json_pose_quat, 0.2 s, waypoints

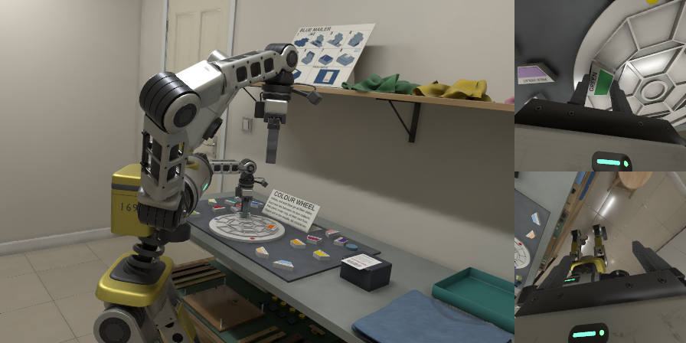R 282 -192 449, 0 0 -100, 0 -100 0, 110. L 203 627 43, 0 0 -100, 19 -98 0, 37. Base. Camera 268 -1121 598, -1 98 -20, 100 3 9
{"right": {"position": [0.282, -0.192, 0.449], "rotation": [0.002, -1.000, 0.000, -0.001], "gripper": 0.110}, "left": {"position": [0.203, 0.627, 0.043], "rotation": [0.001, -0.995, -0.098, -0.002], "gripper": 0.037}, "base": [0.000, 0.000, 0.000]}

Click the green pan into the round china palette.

{"right": {"position": [0.283, -0.190, 0.450], "rotation": [0.001, -1.000, 0.000, 0.000]}, "left": {"position": [0.203, 0.627, 0.046], "rotation": [-0.002, -0.995, -0.098, -0.001], "gripper": 0.027}}
